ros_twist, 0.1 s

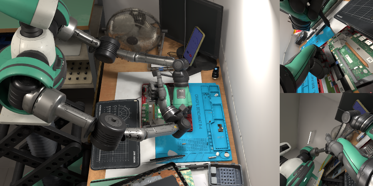R 417 -27 218, -90 28 34, 35 92 17, 0, tips 54 100 77, 23 46 56, 5 45 53, -12 42 46, -29 41 44. L 555 -10 10, 0 1 -100, 6 100 1, 1, tips 18 -35 106, 18 -59 108, 6 -43 74, -10 -40 66, -22 -39 60. Base. Camera 439 -1183 1246, -2 73 -68, 100 -3 -6

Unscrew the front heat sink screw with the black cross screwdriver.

right_twist: {linear: {x: 0.009, y: -0.011, z: -0.001}, angular: {x: -0.01, y: -0.01, z: 0.21}}
right_gripper: {position: 0.000}
right_thumb: {thumb_x: 0.000, thumb_y: 0.000, thumb_z: 0.000}
right_index: {index_x: 0.000, index_y: 0.000, index_z: 0.000}
right_middle: {middle_x: 0.000, middle_y: 0.000, middle_z: 0.000}
right_ring: {ring_x: 0.000, ring_y: 0.000, ring_z: 0.000}
right_little: {little_x: 0.000, little_y: 0.000, little_z: 0.000}
left_twist: {linear: {x: 0.000, y: 0.000, z: 0.000}, angular: {x: 0.00, y: 0.00, z: 0.00}}
left_gripper: {position: 0.003}
left_thumb: {thumb_x: 0.000, thumb_y: 0.000, thumb_z: 0.000}
left_index: {index_x: 0.000, index_y: 0.000, index_z: 0.000}
left_middle: {middle_x: 0.000, middle_y: 0.000, middle_z: 0.000}
left_ring: {ring_x: 0.000, ring_y: 0.000, ring_z: 0.000}
left_little: {little_x: 0.000, little_y: 0.000, little_z: 0.000}
cmd_vel: {linear: {x: 0.000, y: 0.000}, angular: {z: 0.00}}
